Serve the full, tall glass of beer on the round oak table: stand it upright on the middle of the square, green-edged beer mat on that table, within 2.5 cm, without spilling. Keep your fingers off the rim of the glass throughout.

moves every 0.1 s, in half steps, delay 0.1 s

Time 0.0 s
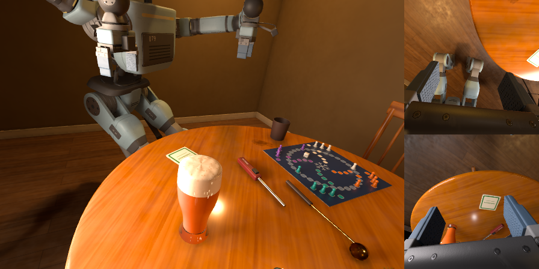C527 R441535409500600500541500591094e349450413 L548524483500600500459500409094e559489581

hold
R502504497502502501500
R504508489503506499500
R510520476507512500500
R517534464512520500500
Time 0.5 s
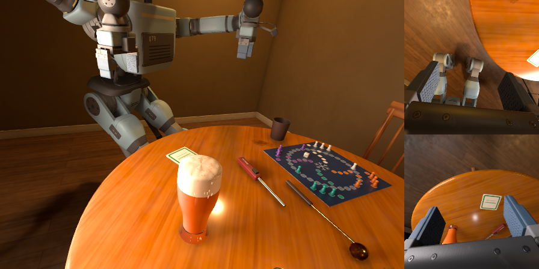C527 R442536408500600502544498590094e350451412 L548524483500600500459500409094e559489581

R525548447514530499500
R531560430519538500500
R536568417521546501500
R539572409521554503500
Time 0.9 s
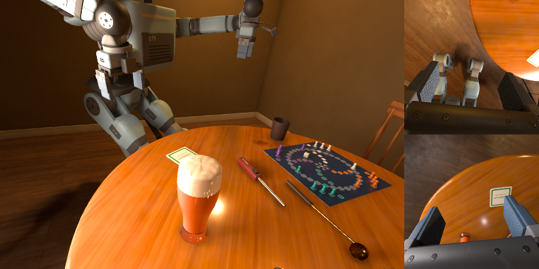C527 R448547395502599515565488575094e355460402 L548524483500600500459500409094e559489581

R538570402522560506500
R536564398519564507500e531604453
R530556396519568507500e521602466
R522544397520574505500e510614476
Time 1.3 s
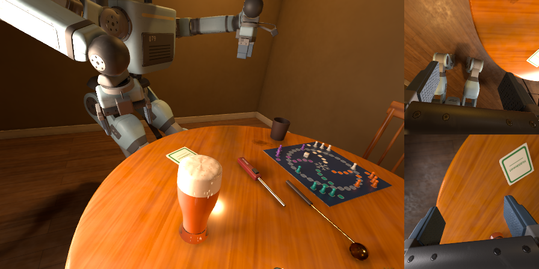C527 R456562373507596529592482536094e363481390 L548524483500600500459500409094e559489582

R517534398524578498500e497634486
R515526402528578489500e488638500
R518518408535576481500e499630506
R527512413542572476500e517616506
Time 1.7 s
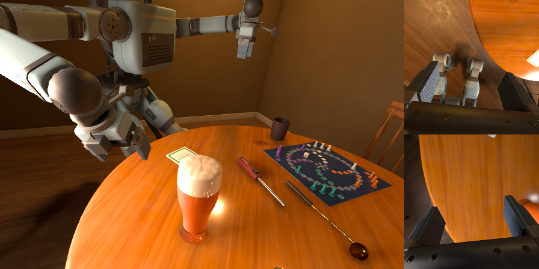C527 R459570351530587538594478475094e363509387 L548524483500600500459500409094e559490582

R535506423549564469500
R538504429554558460500
R539500435555552456500
R540496442554548453500
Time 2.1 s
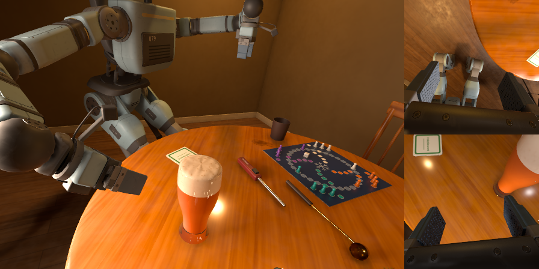C527 R467571335568558544565478427094e368534389 L548524483500600500459500409094e559489582

R536492452548540454500
R533490461541532459500
R526490469533524464500
R519494476527518470500
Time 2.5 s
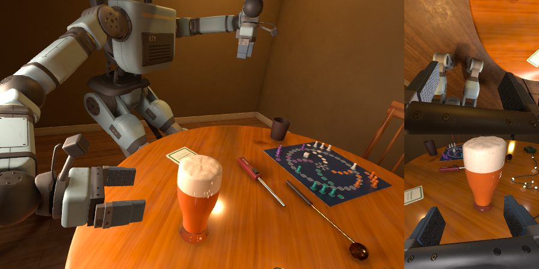C527 R474570325592518535537492407094e379551393 L548524483500600500459500409094e559489582

R515496483520512479500
R509496489510508487500
R503498495504504493500
R501500498502502497500
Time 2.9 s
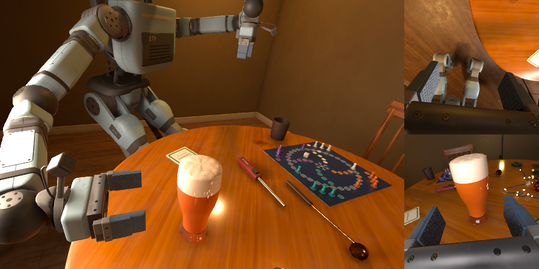C527 R476570321596501529529499404094e385558396 L548524483500600500459500409094e559489581

hold
hold
R502500501
R510510503
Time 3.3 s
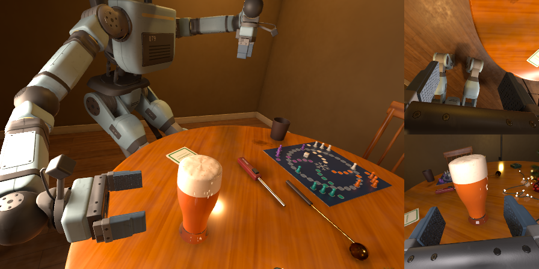C527 R476570321596500528528500404094e385559396 L548524483500600500459500409094e559489582

R524522507
R547536514
R568542522
R579534524
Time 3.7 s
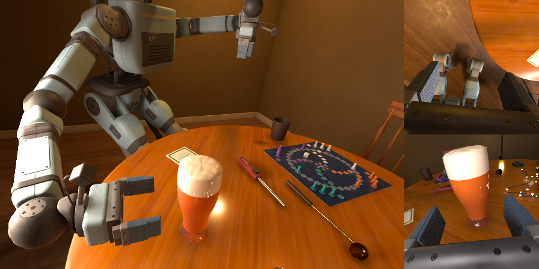C527 R484576324596500528528500404094e389561397 L548524483500600500459500409094e559489581

R580522522
R569510521
R555504517
R536500510
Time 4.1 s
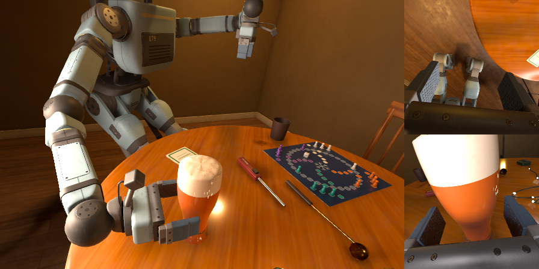C527 R500580329596500528528500404094e401565398 L548524483500600500459500409094e559489581

R522502506
R510502503
hold
hold
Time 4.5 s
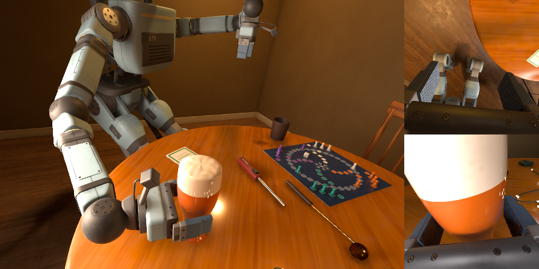C527 R504580330596500528528500404094e405566399 L548524483500600500459500409094e559489582

R498498499500500500470
hold
hold
hold
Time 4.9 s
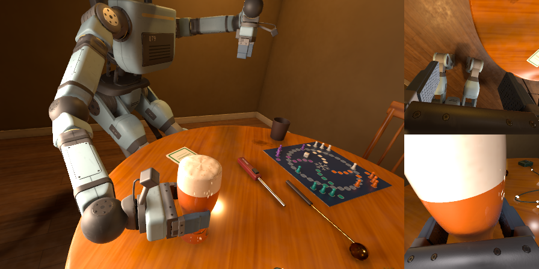C527 R504580330596500528528500404074e404566399 L548524483500600500459500409094e559489582

hold
hold
R500494500
R499486502
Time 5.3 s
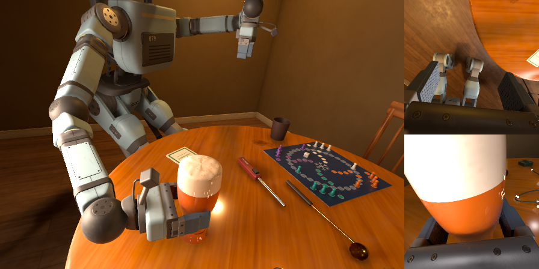C527 R504580330596500528528500404074e405566399 L548524483500600500459500409094e559489581

R499472506500498500500
R498458515500496500500
R497458528500494500500
R496466542501490498500
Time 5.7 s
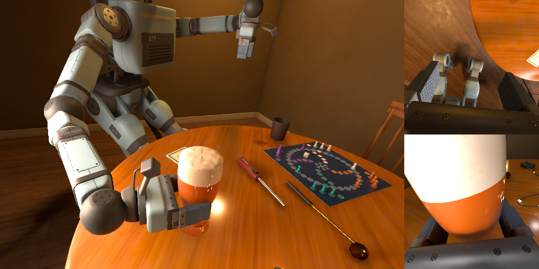C527 R504575332595501530530500405074e401565398 L548524482500600500459500409094e559489581

R492478556499484497500
R490488571499480497500
R490494587500478500500e457508509
R488496598500474500500e456508511
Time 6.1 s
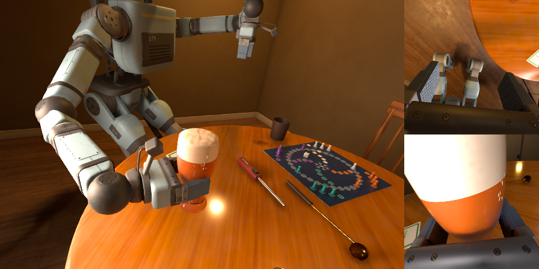C527 R502571346591500542542500409074e394567400 L548524482500600500459500409094e559489581

R485496606501472498500e460510513
R486494608501470498500e463510515
R485496610498470499500e467508513
R484496612498470499500e469506512
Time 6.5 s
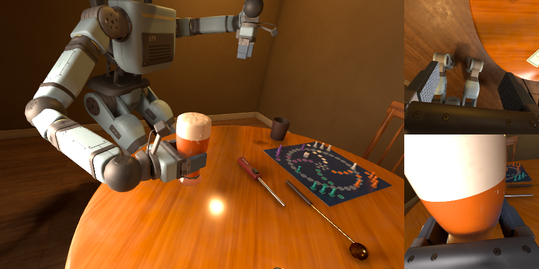C527 R500571369580500560560500420074e385569403 L548524482500600500459500409094e559489581

R484498607501470498500e477506512
R484498600501472498500
R486504590500476500500
R489508577500478500500
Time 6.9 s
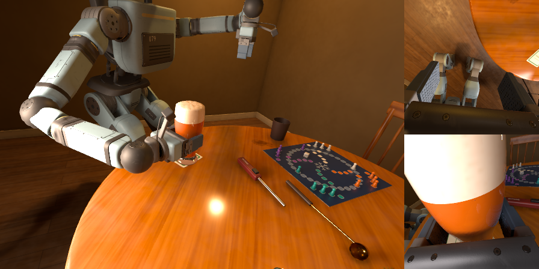C527 R496572391566500575575500434074e379570405 L548524482500600500459500409094e559489581

R492512560500482500500
R493512547501488498500
R495508532501492498500
R498504520500494500500
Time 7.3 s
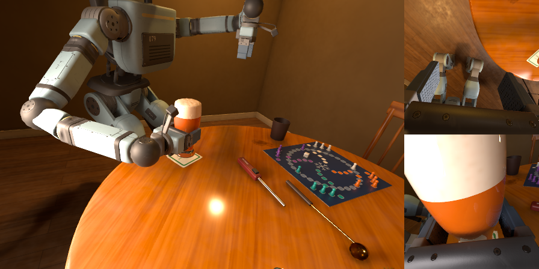C527 R494575404557500582582500443074e377572407 L548524482500600500459500409094e559489581

R499500509
hold
hold
hold
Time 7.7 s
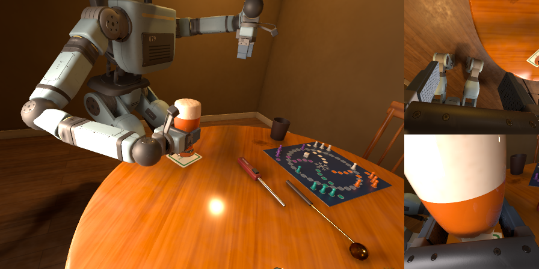C527 R494575405555501583583500445074e377572408 L548524482500600500459500409094e559489581

R500504500
R500510500
R499514502
R499514502
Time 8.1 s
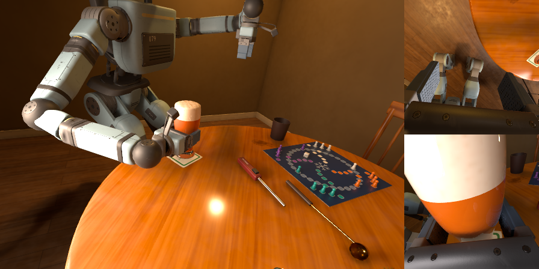C527 R494577405555500583583500445074e377573408 L548524482500600500459500409094e559489581

R500510500
R500504500
hold
hold
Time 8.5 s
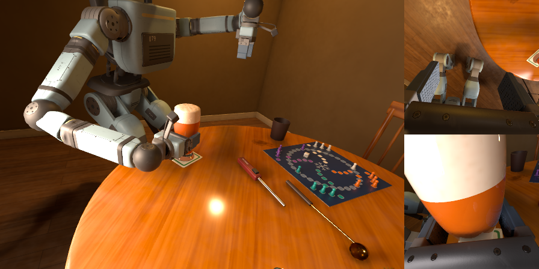C527 R494579405555500583583500445074e378574409 L548524483500600500459500409094e559489581

R500502500500500500520
R500500500
R499498502
hold
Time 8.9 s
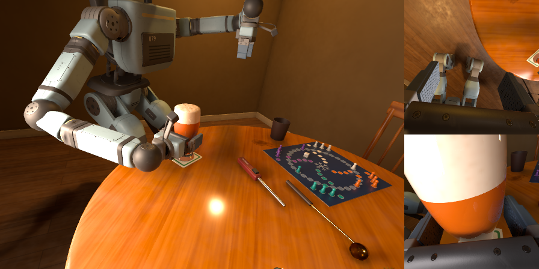C527 R494579405555500583583500445094e378574409 L548524483500600500459500409094e559489581

R500500500
R499500497
R493500491
R486500480
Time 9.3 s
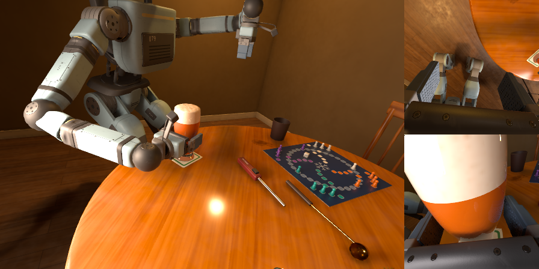C527 R494579405555500583583500445094e378574409 L548524483500600500459500409094e559489581

R476500462
R463498445
R451494426
R445486418
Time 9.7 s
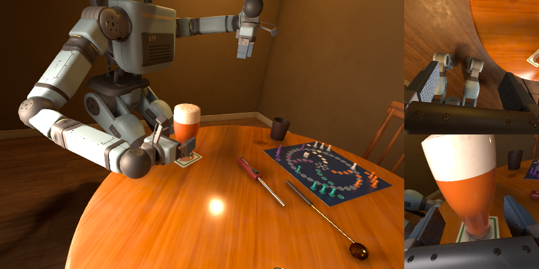C527 R487579395555500583583500445094e376571407 L548524483500600500459500409094e559489581

R447470421e485462475
R456458434
R470460456
R486472477
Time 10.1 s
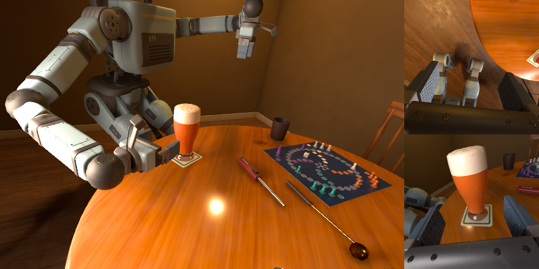C527 R477572379555500583583500445094e373564403 L548524483500600500459500409094e559489582

R493486491
hold
R500500500
hold
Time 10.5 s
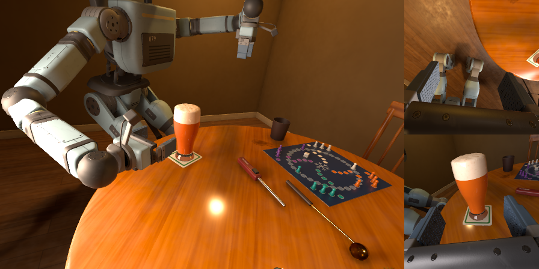C527 R475569377555500583583500445094e372562401 L548524483500600500459500409094e559489581

hold
hold
hold
hold
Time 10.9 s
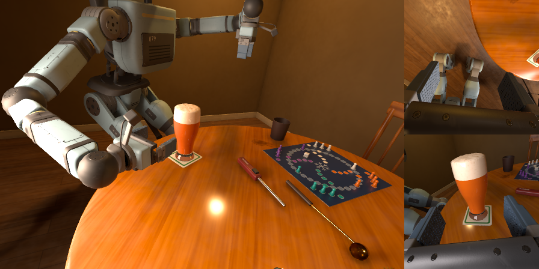C527 R475569377555500583583500445094e372562401 L548524483500600500459500409094e559489581

hold
hold
hold
hold
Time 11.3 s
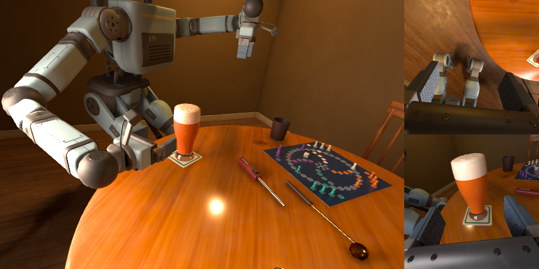C527 R475569377555500583583500445094e372562401 L548524483500600500459500409094e559489581

hold
hold
hold
hold
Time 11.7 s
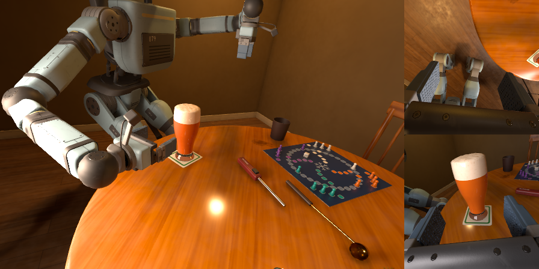C527 R475569377555500583583500445094e372562401 L548524483500600500459500409094e559489581

done
